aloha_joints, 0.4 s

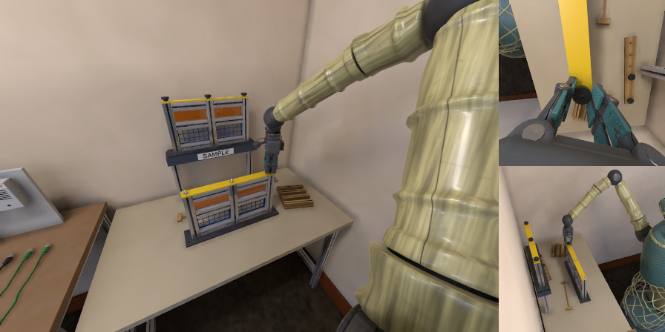R joints 163 31 -5 108 145 54 125, 653 -475 285, 2 0 -100, 87 -49 2, 29. Torso joints 555. Base. Head -31 30. Camera 128 -48 679, 74 -44 -50, -51 -86 0
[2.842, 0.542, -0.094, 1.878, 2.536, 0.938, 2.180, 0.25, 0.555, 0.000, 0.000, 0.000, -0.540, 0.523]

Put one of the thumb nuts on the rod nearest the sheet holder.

[2.841, 0.542, -0.092, 1.878, 2.538, 0.939, 2.180, 0.38, 0.555, 0.000, 0.000, 0.000, -0.539, 0.524]
